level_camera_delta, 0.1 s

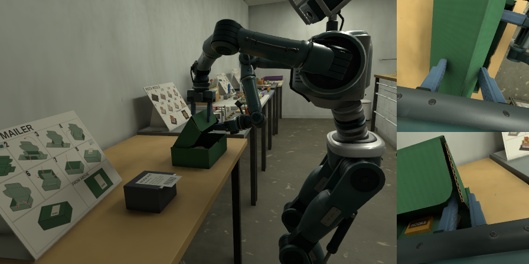R 54 278 1227, -91 18 38, 39 2 92, 20. L -1 220 1129, -6 100 1, 93 6 -37, 56. Base. Camera 393, -1 24 97, 100 6 0

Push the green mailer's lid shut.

R503500499500500500500 L499501500500500500499 B500500500
